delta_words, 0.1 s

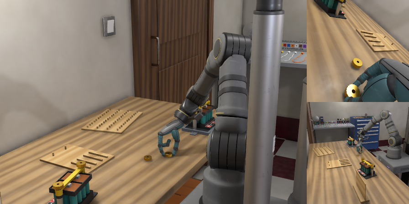R 37 559 1189, 1 97 -26, -100 0 -5, 11, tips 13 23 105, 13 57 105, 5 37 60. Base. Camera 573, -1 30 95, 100 3 0

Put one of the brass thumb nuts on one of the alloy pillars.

R up 4 away 1 close 11t501510498i501491498m500500497 B500500500
